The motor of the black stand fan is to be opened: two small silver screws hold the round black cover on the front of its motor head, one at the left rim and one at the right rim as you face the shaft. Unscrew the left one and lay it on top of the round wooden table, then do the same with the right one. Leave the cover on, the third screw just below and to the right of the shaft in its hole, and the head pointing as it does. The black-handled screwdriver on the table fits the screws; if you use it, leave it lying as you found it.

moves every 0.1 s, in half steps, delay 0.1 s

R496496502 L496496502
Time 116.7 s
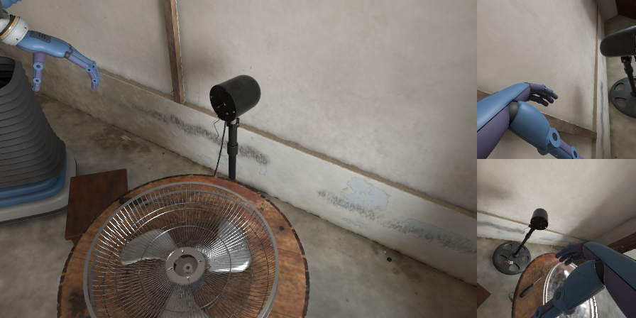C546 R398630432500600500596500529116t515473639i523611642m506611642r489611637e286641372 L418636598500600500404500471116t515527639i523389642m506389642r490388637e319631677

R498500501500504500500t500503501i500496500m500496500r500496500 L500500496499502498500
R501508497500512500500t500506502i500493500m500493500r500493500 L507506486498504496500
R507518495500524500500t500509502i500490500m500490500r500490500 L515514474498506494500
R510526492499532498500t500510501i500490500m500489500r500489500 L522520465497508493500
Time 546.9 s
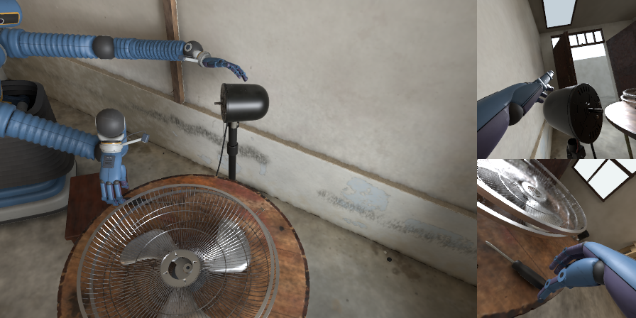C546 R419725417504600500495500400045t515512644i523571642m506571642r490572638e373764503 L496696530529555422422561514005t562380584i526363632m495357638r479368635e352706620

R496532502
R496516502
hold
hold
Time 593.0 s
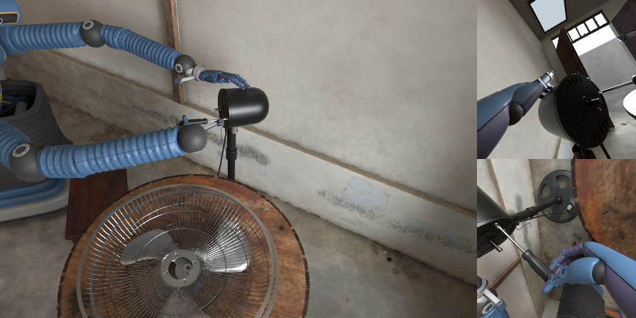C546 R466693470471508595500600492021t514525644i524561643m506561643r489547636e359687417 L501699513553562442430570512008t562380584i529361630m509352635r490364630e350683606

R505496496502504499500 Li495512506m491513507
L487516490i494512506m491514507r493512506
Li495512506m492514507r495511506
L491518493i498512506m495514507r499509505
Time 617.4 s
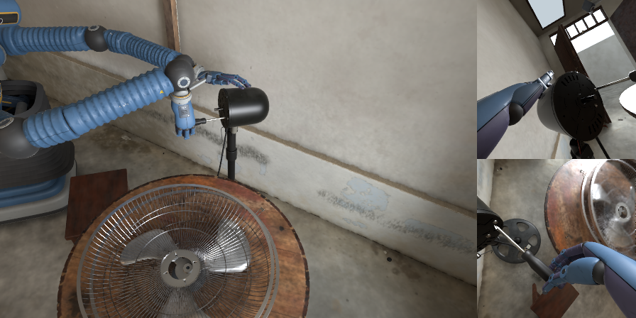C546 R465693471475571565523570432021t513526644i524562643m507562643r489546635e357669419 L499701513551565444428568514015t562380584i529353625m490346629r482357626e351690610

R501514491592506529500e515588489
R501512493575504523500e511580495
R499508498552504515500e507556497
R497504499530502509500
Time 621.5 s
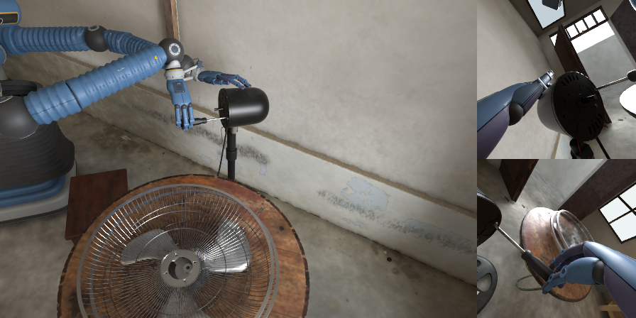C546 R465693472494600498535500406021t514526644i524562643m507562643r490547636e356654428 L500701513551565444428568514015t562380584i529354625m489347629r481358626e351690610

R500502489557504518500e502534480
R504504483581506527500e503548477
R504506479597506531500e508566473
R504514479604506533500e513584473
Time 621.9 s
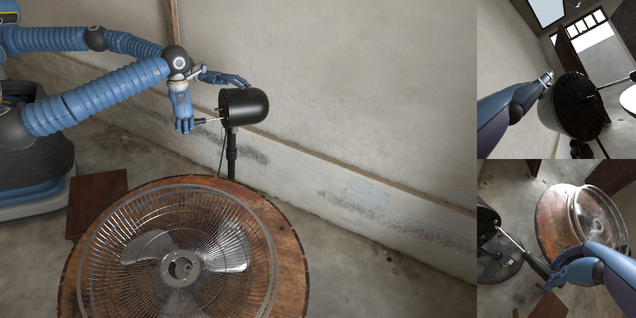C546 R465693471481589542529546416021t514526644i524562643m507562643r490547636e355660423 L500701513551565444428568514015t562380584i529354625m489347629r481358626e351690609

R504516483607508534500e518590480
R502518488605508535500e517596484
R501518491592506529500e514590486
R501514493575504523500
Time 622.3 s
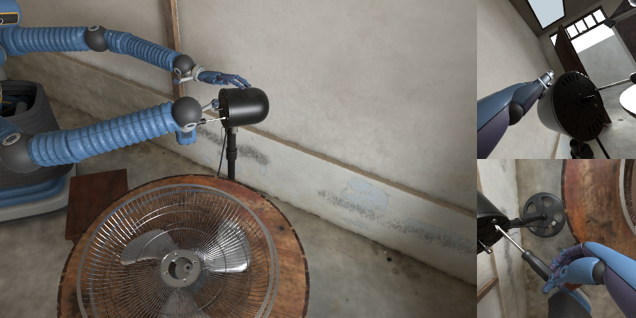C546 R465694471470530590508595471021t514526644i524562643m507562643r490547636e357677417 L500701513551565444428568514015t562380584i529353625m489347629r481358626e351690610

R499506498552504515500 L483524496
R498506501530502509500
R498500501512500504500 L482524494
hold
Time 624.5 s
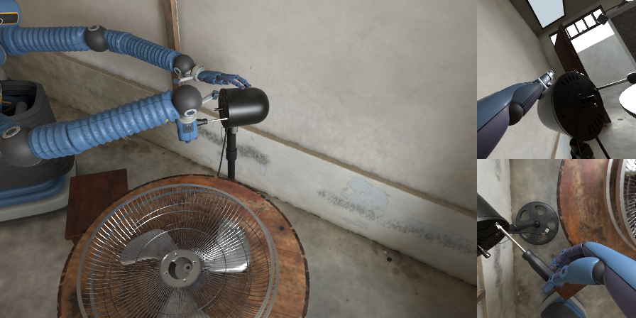C546 R466694471472557577518582446021t513526644i524562643m506562643r490547635e358673419 L499701513550565444428568514015t562380584i529353625m488347629r481358626e351690610

R498484516422494474500e501442530
R498490516424494473500e501444530
R497492519427494474500e502452532
R497494519434496477500
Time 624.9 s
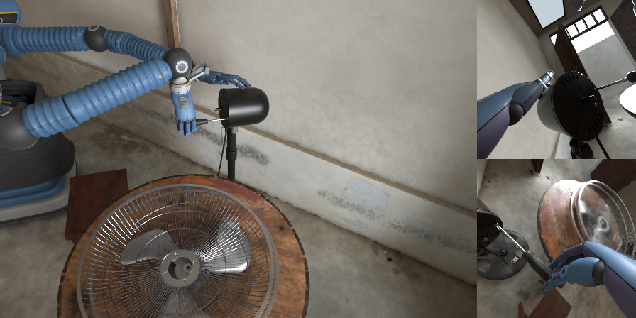C546 R466693471484593533531537413021t513526644i524562643m506562643r490547634e356660423 L499701513551565444428568514015t562380584i529353625m488347629r481358626e351690610

R496494517445496482500
R499494509461496488500
R499496509475498493500r499500501
R500496504488498496500r499500502
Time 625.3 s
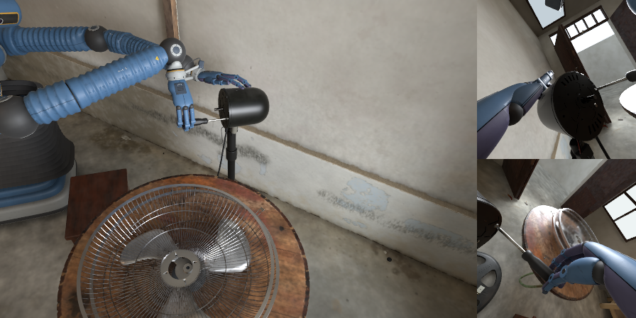C546 R466693471494600499535501406021t514526644i524562643m506562643r490547634e356654428 L500701513551565444428568514015t562380584i529353625m488347629r481358626e351691610

R501498502495498498500r499499502
Rr500499502
Rr501500500
hold
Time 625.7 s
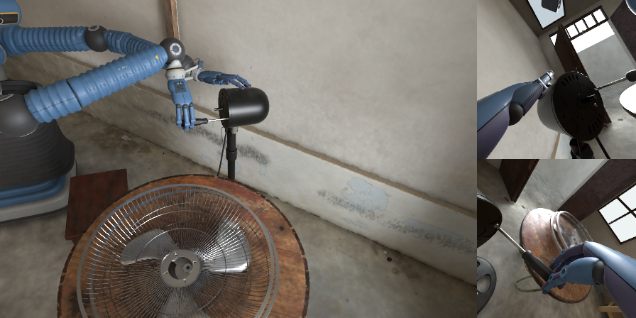C546 R466693472495600495536498407021t513526644i524562643m506562643r489546637e356653429 L500701513551565444428568514015t562380584i529353625m488347629r481358626e351690610

hold
R496498500
R489498500502500499500r500500499
R491498495514500503500r499501498e498508490
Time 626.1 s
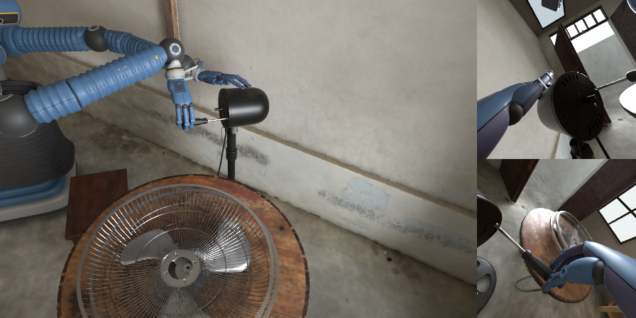C546 R466693472495600496536498407021t514526644i524562643m506562643r490547636e356653428 L500701513551565444428568514015t562380584i529353625m488347629r481358626e351690610

R495496493530502509500
R501498487558504519500
R505504481581504527500e509558475
R506510478597506531500r500499501e510570472
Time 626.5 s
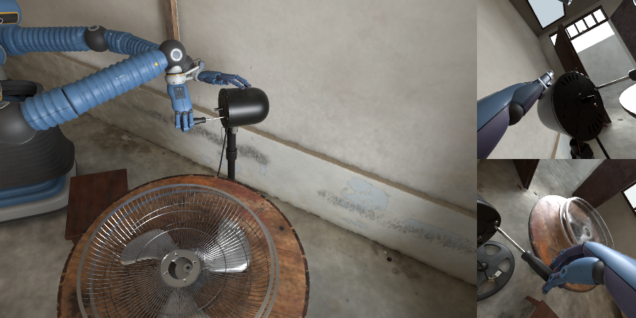C546 R465693471486596526532529410021t513526644i524562643m507562643r489547634e355657424 L500701513551565444428568514015t562380584i529353625m488347629r481358626e351690610

R505514481604506533500e513580475
R502518484607508534500e517590478
R501518487605508535500e519598483
R501518491592506529500e514594488
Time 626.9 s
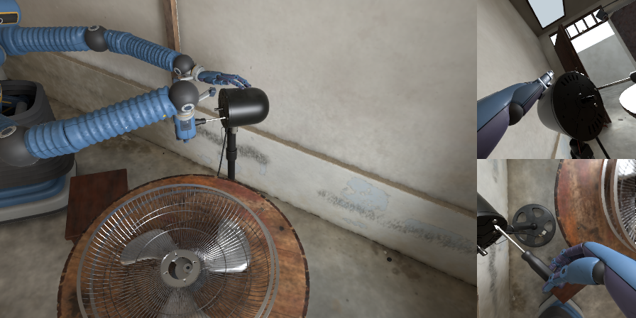C546 R465694471471547583514588455021t514526644i524562643m507562643r489547635e356672418 L500701513551565444428568514015t562380584i529353625m488347629r481358626e351690610

R501516493576504523500e515576494
R499512498552504515500 L483524496
R499502498528502510500
R498496501512500504500 L482522494
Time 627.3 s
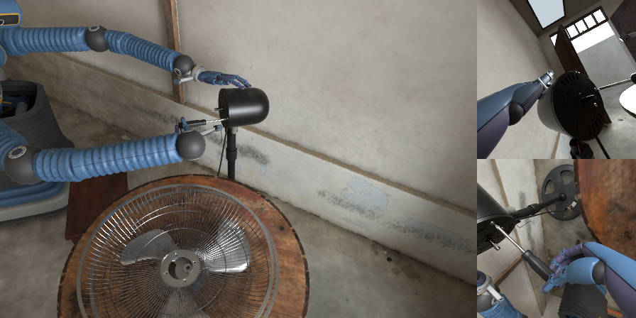C546 R465695470470499596500600500021t514526644i524562643m507562643r489546635e357687414 L500701513551565444428568514015t562380584i530353625m488347629r481358626e351691610

hold
R498502501
L484524492e501520480
Le501520480
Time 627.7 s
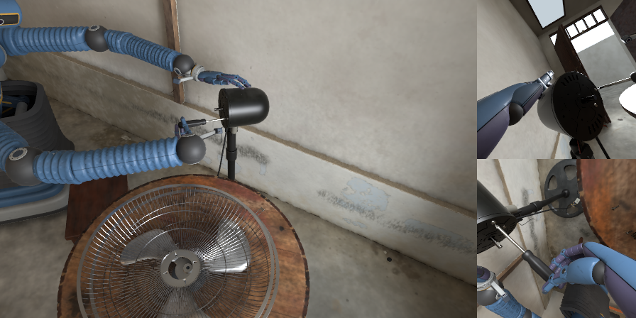C546 R465694470470496595499600504021t514526644i524562643m507562643r489546635e357688414 L500701513550565444428568514015t562380584i530353625m488347629r481358626e351690610

hold
hold
hold
R502498504 L482524494
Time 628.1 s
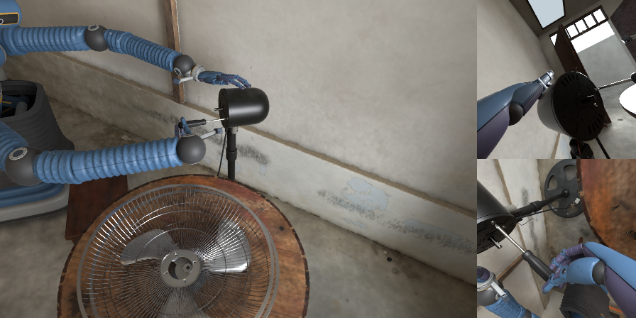C546 R465695470470496595499600504021t514526644i524562643m507562643r489546635e357688414 L500701513551565444428568514015t562380584i529353625m488347629r480358626e351690610

R504498505
R505500507
R504498505
R504494505493500499500
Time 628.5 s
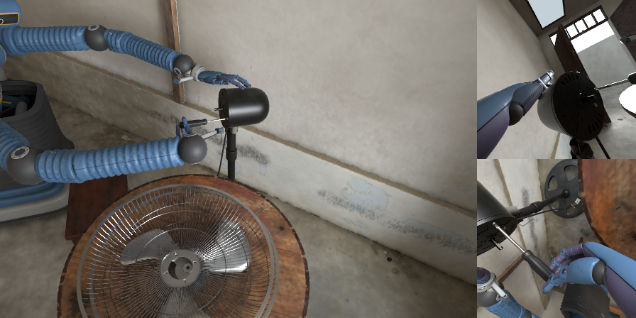C546 R466695470470496595499600504021t513526644i524562643m507562643r489546635e358688415 L500701513550565444428568514015t562380584i530353625m488347629r480358626e351690610

R502492506483500496500
R502488504470498491500
R502488504459498484500 L484524492
R500482506447496481500
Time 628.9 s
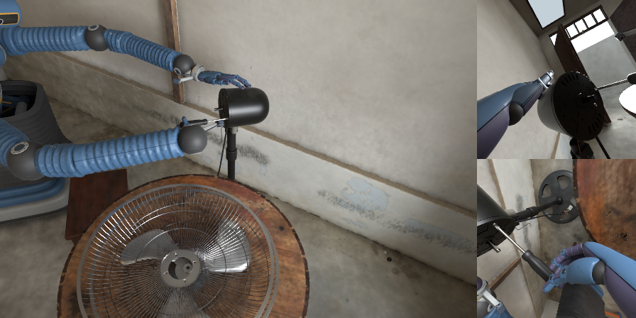C546 R466695471469512594503599488021t513527644i524562643m506562643r489546635e359685417 L500701513550565444428568514015t562380584i530353625m488347629r480358626e351690610

R501480508435496479500e504440526
R499478513427496476500e500428526
R497478514422496474500
R499482513419494473500
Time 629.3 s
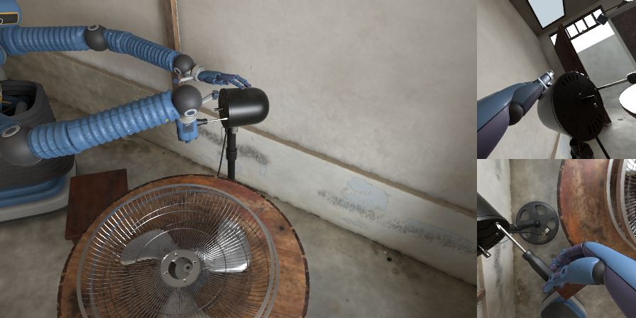C546 R466694471472557577517582446021t513527644i524562643m506562644r489546635e358672419 L499701513551565444428568514015t562380584i529353625m488347629r480358626e351690610

R498482516422494474500 L484524493
R498484516425494475500e500448530
R496490517427494474500e502450532
R496490517434496477500e505458533
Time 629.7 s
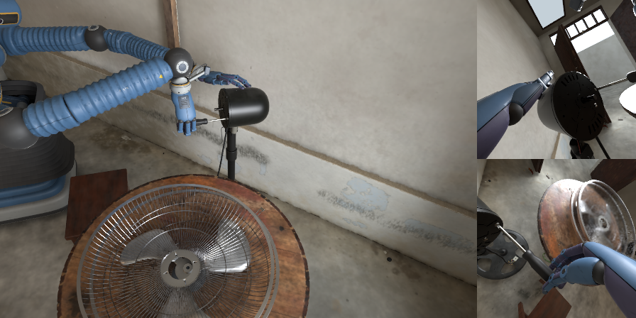C546 R466693471483593533531537413021t513526644i524562643m506562643r489546635e356660424 L500701513551565444428568514015t562380584i530353625m488347629r480358626e351690610

R498494516445496482500e508472531 Lm492514507
R498494512460496486500e508482525 L484524492
R499498507475496491500e507492517
hold
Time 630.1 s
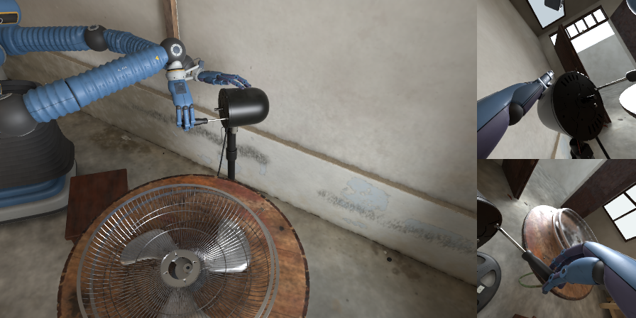C546 R466693472494600499535501406021t514526644i524562643m506562643r489546635e356652428 L500701513551565444428568514015t562380584i529353625m488347629r480358626e351690610

R500498504497500497500
hold
hold
R503496501500498500500
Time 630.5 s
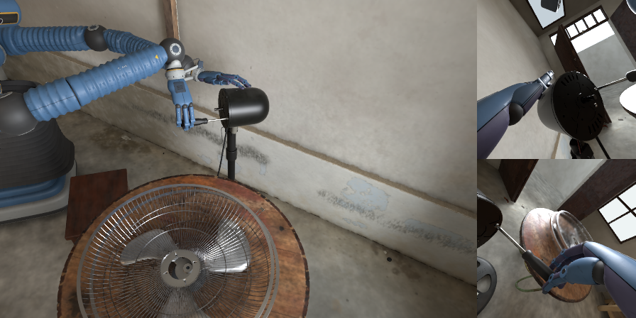C546 R466693472495600496535498406021t514526644i524562643m506562643r489546635e356652429 L500701513551565444428568514015t562380584i530353625m488347629r480358626e351690610

hold
R501496502
R498496501
R493496499
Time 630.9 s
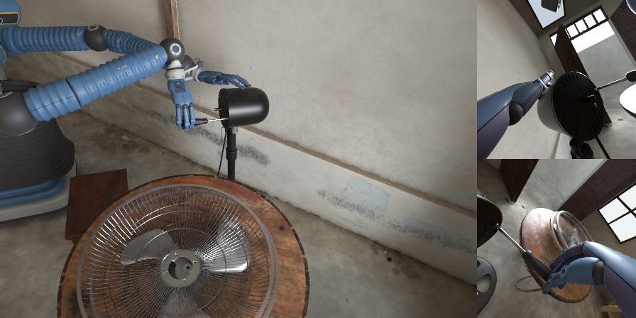C546 R466693472495600496535498407021t514526644i524562643m506562643r489546635e356652429 L500701513551565444428568514015t562380584i530353625m488347629r480358626e351690610

R490496498507500501500
R493496494520500507500
R498498490543502515500
R502502484570504523500e505544476 L484524493
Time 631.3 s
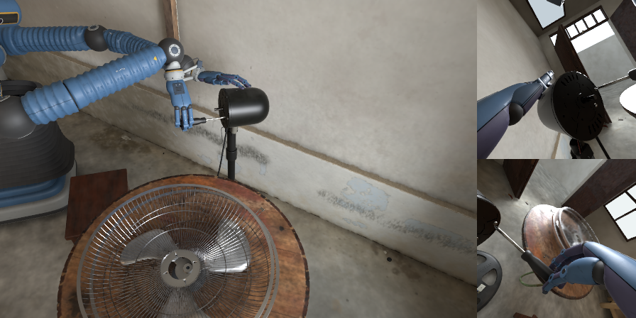C546 R465693471492599506535508407021t513526644i524562643m507562643r489546635e355653427 L500701513551565444428568514015t562380584i529353625m488347629r480358626e351690609

R505506481590506530500e506562472
R505510481602508532500e513574473
R504516483607508534500e516586476
R505518485607506534500e517596482
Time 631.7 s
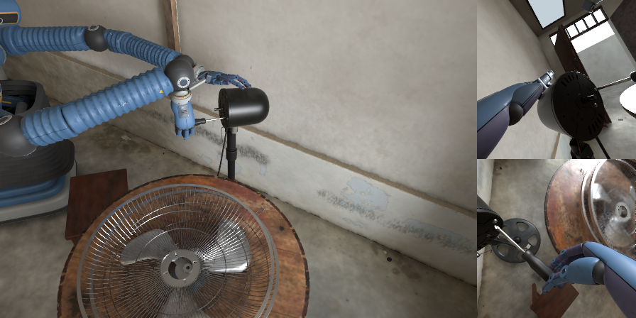C546 R465694471475571565522570432021t514526644i524562643m507562643r489546635e355664420 L500701513551565444428568514015t562380584i530353625m488347629r480358626e351690609

R502518488599506531500e517598484
R500518494584506526500e514588488 L482524494
R498512496564504519500e510566494
R499508498539502512500
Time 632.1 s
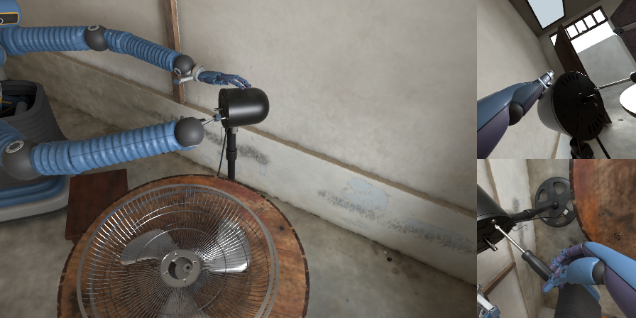C546 R465695471469510595503599490021t514526644i524562643m507562643r489546635e357682415 L500701513551565444428568514015t562380584i530353625m488347629r480358626e351690610

R498502501520502507500
hold
hold
L484524492
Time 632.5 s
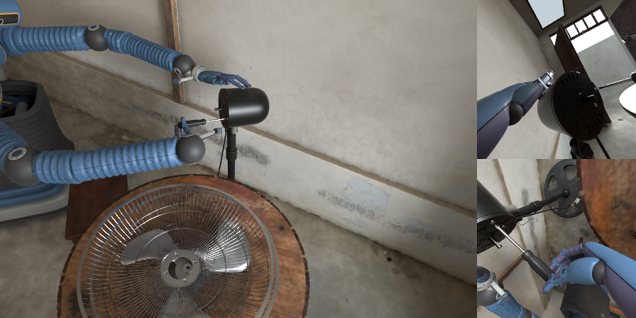C546 R465694470470496595499600504021t514526644i524562643m507562643r489546635e357688413 L500701513551565444428568514015t562380584i530353625m488347629r480358626e351690610

hold
R498498501
hold
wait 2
R503498501
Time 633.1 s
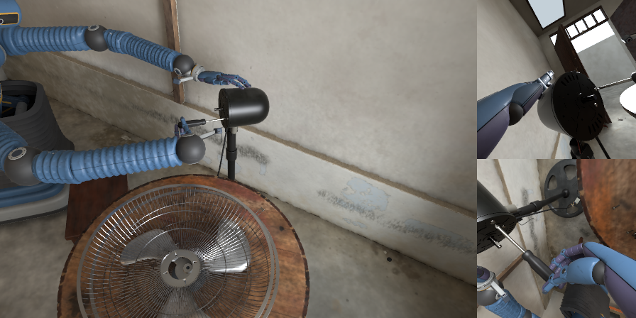C546 R465695470470496595499600504021t514526644i524562643m507562643r489546635e357688414 L500701513551565444428568514015t562380584i530353625m488347629r480358626e351690610

R505498502
R506498504
R506498504 L482524494
R504494505493500499500
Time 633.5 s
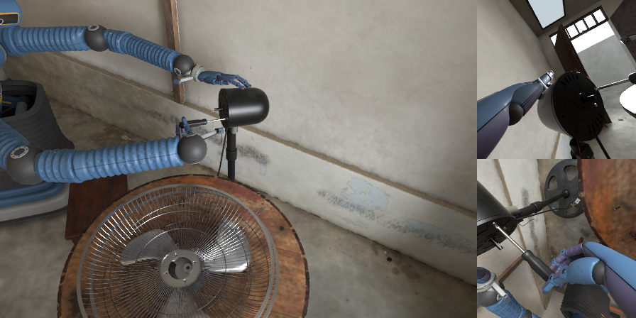C546 R466695470470496595499600504021t514526644i524562643m507562643r489546635e358688415 L500701513551565444428568514015t562380584i530353625m488347629r480358626e351690610

R503492503483498496500
R502486504470498491500
R502488506459498484500 L484524492
R499484509447498481500
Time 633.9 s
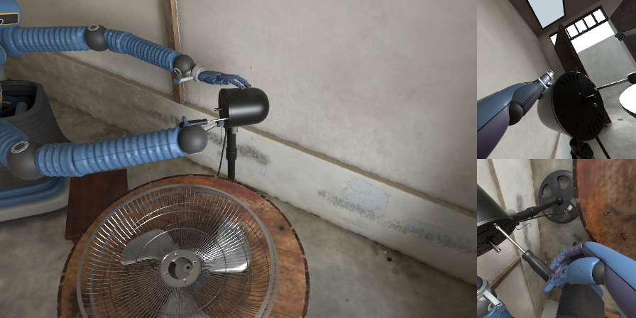C546 R466694470469512594503599488020t513527644i524562643m506562643r489546635e359684417 L500701513551565444428568514015t562380584i530353625m488347629r480358626e351690610

R499482509435496479500e501440523
R498480512427496476500e499430524
R500480511422494474500e498434527 L482524494
R499482513419494473500e499438529
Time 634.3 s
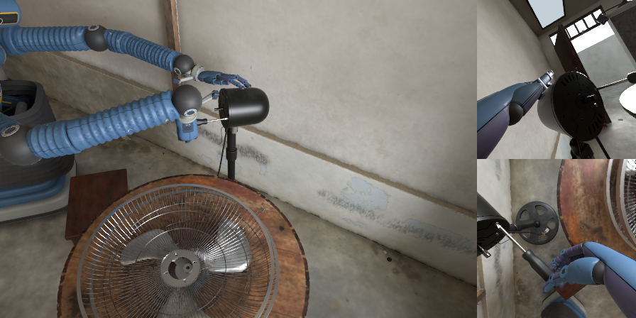C546 R466694471472557577518582446021t513526644i524562643m506562643r489546635e357672419 L500701513551565444428568514015t562380584i530353625m488347629r480358626e351690610

R498484516422494474500e500442530
R495488519424496473500e501448530
R495490519427496474500e505454533 L484524492
R497490514434494477500e505460533
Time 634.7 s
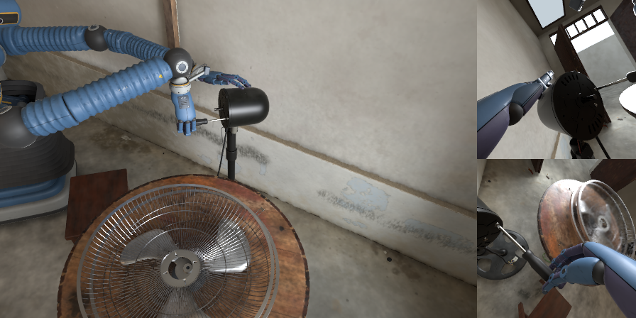C546 R466693472484593533531537412021t514526644i524562643m506562643r489546635e356659424 L499701513551565444428568514015t562380584i530353625m488347629r480358626e351690610

R497494514445496482500
R498496512460498486500
R499496509475498491500
R500498504488498496500
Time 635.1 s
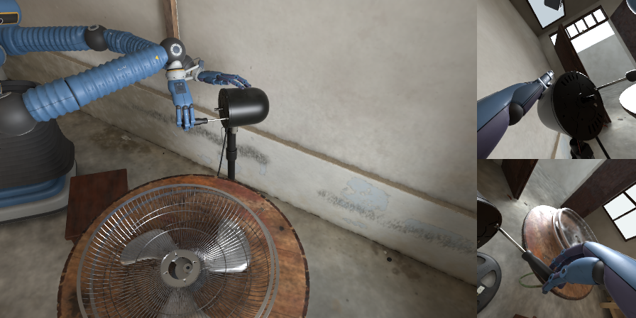C546 R466693472494600499535501406021t514526644i524562643m506562643r489546635e356652428 L499701513551565444428568514015t562380584i530353625m488347629r480358626e351690610

hold
L484524492
hold
hold
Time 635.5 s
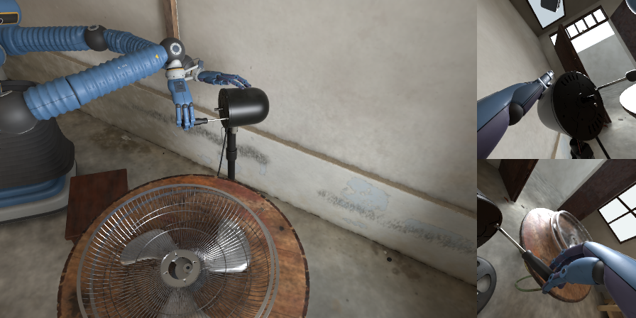C546 R466693472495600495535498406021t514526644i524562643m506562643r489546635e356651429 L500701513551565444428568514015t562380584i530353625m488347629r480358626e351690610

R496496500
R490498496502498499500
R491498495514500503500
R495498493530502509500
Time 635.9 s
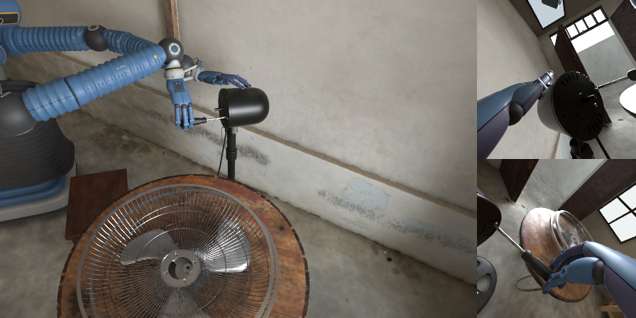C546 R465693472495600497536499407021t514526644i524562643m506562643r489546635e355651428 L500701513551565444428568514015t562380584i530353625m488347629r480358626e351690610

R503500486558502519500e505536481
R506502482581504527500e505552474 L484524493
R506508478597506531500e510568472
R505514481604506533500e513582473
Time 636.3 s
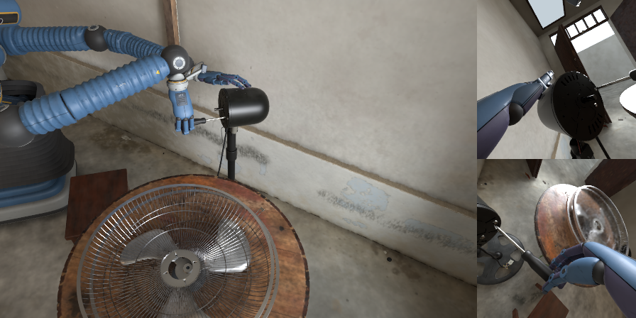C546 R465693471481589542530546416021t514526644i524562643m506562643r489546635e355658423 L500701513551565444428568514015t562380584i530353625m488347629r480358626e351690609

R504518483607508534500e516596476
R502518488605508535500e519598483
R501518491592506529500e516594487
R500516494575506523500e513582490 L482524494
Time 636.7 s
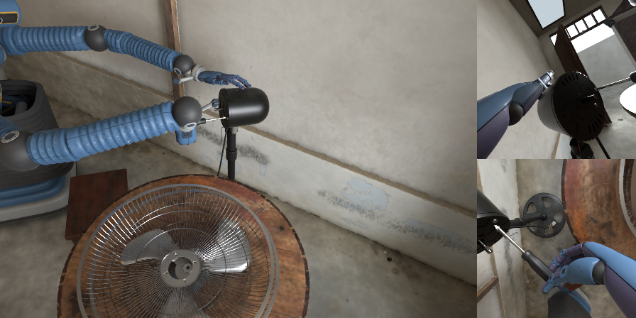C546 R465694471469530590509595471021t514526644i524562643m506562643r489546635e357675417 L500701513551565444428568514015t562380584i530353625m488347629r480358626e351690610

R497508499552504515500e511556495
R497504499530502509500
R498498501512500504500
hold
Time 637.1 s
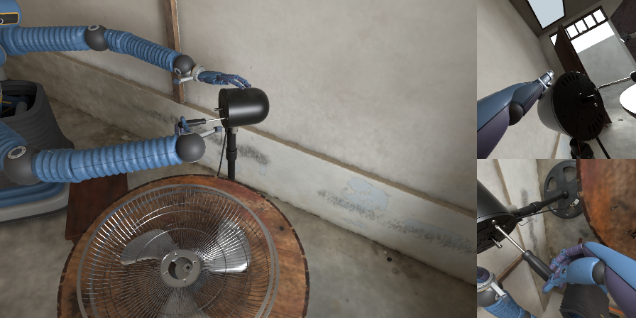C546 R465694470470497595499600503021t514526644i524562643m506562643r489546635e357687414 L500701513551565444428568514015t562380584i530353625m488347629r480358626e351690610

L484524492
R498498501
hold
hold
hold
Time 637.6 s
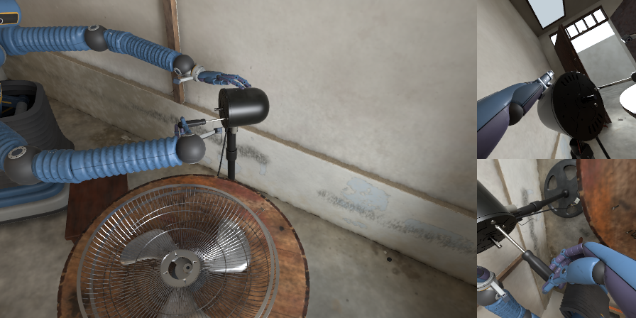C546 R465694470470496595499600503021t514526644i524562643m506562643r489546635e357687414 L500701513551565444428568514015t562380584i530353625m488347629r480358626e351690610

R502500504
R504500505 L482524492
R506498504
R506496504
R504494505493500499500
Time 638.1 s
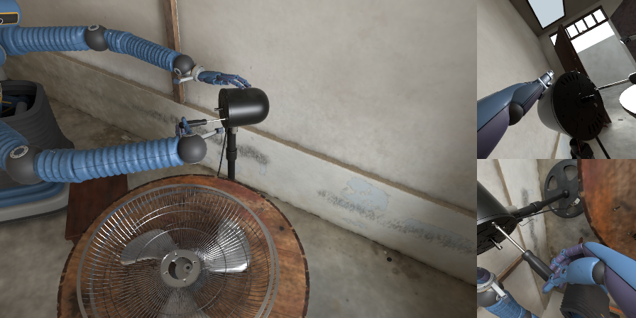C546 R466695470470496595499600503021t514526644i524562643m506562643r489546635e358687415 L500701513551565444428568514015t562380584i530353625m488347629r480358626e351690610

R502494506485500495500
R502490504472498490500
R500488504457498485500
R500482506445496482500e505446524
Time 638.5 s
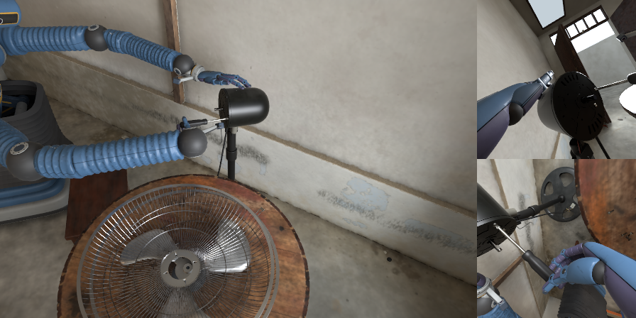C546 R466695470470508595502600493020t513527644i524562643m506562643r489546635e358684416 L500701513551565444428568514015t562380584i530353625m487347629r480358626e351690610

R501478508435496479500e505436528
R499478513427496476500e503432527
R499484513422496474500e497438525
R499480513422494474500e496438528
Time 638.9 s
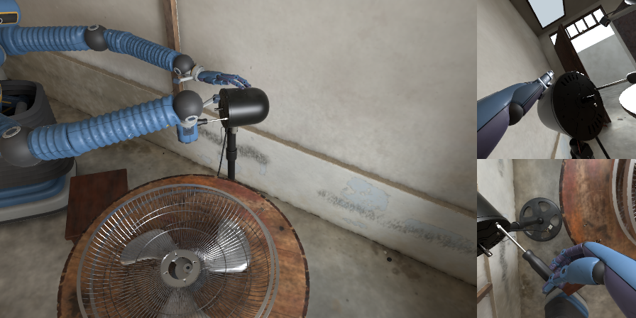C546 R466694471471551581515586451021t513527644i524562643m506562643r489546635e357671419 L499701513550565444428568514015t562380584i530353624m487347629r480358626e351690610

R498482516422494474500e500442530
R496486517422494474500e502450532 L484524493
R496488517425494475500e501452534
R496494517434496477500e505462533
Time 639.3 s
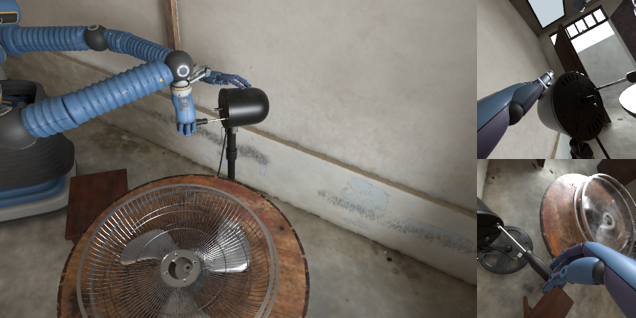C546 R466693471482590539530543415021t514527644i524562643m506562643r489546635e356658424 L499701513550565444428568514015t562380584i529353625m487347629r480358626e351690610

R496492517445496482500e506472530
R498496510462496487500e508480525 L484524492
R499498507475498491500
R500498504
